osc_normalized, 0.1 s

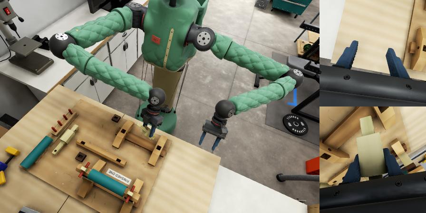R 711 182 181, 47 5 -88, 34 91 23, 42. L 648 484 198, 57 1 -82, 2 -100 0, 58. Base. Camera 1084 326 1018, -54 -15 -83, -41 91 10

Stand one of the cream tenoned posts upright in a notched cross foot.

[0.004, 0.083, -0.008, -0.064, -0.065, 0.063, 0.43, 0.000, 0.000, 0.000, 0.000, 0.000, 0.000, -0.05, 0.000, 0.000, 0.000]
